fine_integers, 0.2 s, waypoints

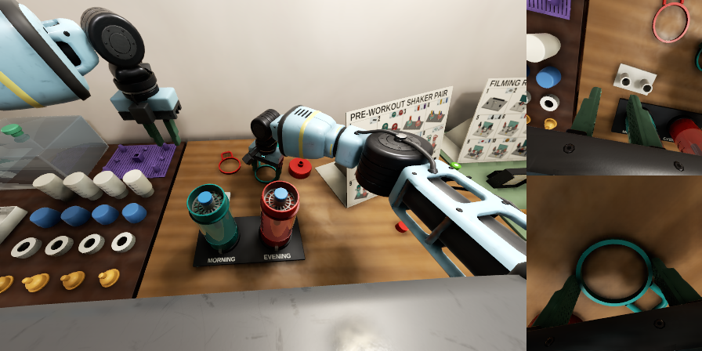R 603 -39 14, 0 0 -100, 53 85 0, 85. L 539 217 231, 0 0 -100, -1 -100 0, 33. Base. Camera 176 -4 518, 63 -4 -77, -6 -100 0
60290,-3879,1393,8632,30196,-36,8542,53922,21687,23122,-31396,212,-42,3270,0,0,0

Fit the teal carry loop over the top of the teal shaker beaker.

60152,-3872,5335,8496,30202,-11,7542,53938,21642,23219,-31396,211,-43,3270,-13,-13,-1
